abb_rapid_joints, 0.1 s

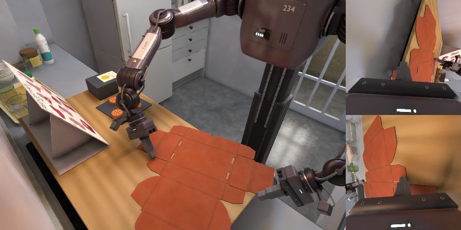R joints 76 30 -101 55 -42 32 -65, 633 -110 105, 10 64 -76, 20 -76 -62, 0. L joints 57 76 -95 103 -11 10 -43, 500 247 101, 50 -58 -64, 23 -63 75, 0. Torso joints 863. Camera 938 313 711, -54 -55 -64, -71 70 -1
T_ROB_R: MoveAbsJ [76.4,29.7,-101.4,54.9,-41.9,32.4,-65.3], vmax, fine, tool0;
T_ROB_R: g_MoveTo 0.0;
T_ROB_L: MoveAbsJ [57.0,76.3,-95.4,103.1,-10.7,9.8,-43.1], vmax, fine, tool0;
T_ROB_L: g_MoveTo 0.0;
Set_torso [863.2];

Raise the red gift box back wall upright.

T_ROB_R: MoveAbsJ [75.8,27.5,-101.2,55.7,-41.6,30.8,-64.7], vmax, fine, tool0;
T_ROB_R: g_MoveTo 0.3;
T_ROB_L: MoveAbsJ [53.6,81.1,-96.4,107.1,-5.9,7.9,-42.9], vmax, fine, tool0;
T_ROB_L: g_MoveTo 0.2;
